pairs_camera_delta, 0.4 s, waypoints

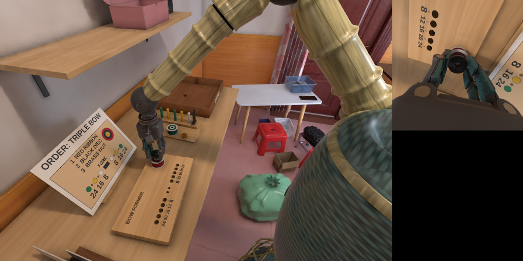R -159 83 766, 2 78 63, -99 -7 12, 38. Base. Camera 646, -2 -78 -63

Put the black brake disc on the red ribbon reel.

position x=+0 y=+7 z=+6 rotation rx=+0.1 ry=+0.1 rz=+0.0 grip=-10 | base forward=+0 left=+0 turn_left=+0.0
